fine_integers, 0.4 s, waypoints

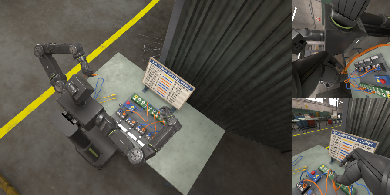R 372 -420 435, -15 55 -82, 96 26 0, 14, tips 12 21 104, 13 58 105, 5 36 62, -8 34 56, -18 32 50. L 268 118 467, 36 -55 -75, 82 57 -2, 2, tips 13 -29 104, 14 -50 105, 6 -38 53, -8 -35 47, -18 -35 43. Base. Camera -120 -539 1652, 38 19 -90, 62 -78 10
37180,-42049,43527,-15854,-20717,-4980,1426,1223,2054,10410,1296,5849,10547,479,3631,6238,-841,3353,5558,-1807,3245,5026,26790,11848,46714,11317,21991,-4580,224,1282,-2926,10419,1371,-5001,10510,581,-3819,5300,-850,-3510,4699,-1827,-3522,4252,0,0,0

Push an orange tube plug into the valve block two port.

37206,-42068,43509,-15862,-20723,-4969,1436,1227,2033,10411,1285,5815,10541,469,3639,6256,-846,3439,5486,-1787,3238,5027,27890,12860,61104,6636,22492,-2938,0,1718,-5543,9209,1815,-2471,9253,581,-3821,5292,-882,-3444,4778,-1796,-3524,4237,-4,1,0
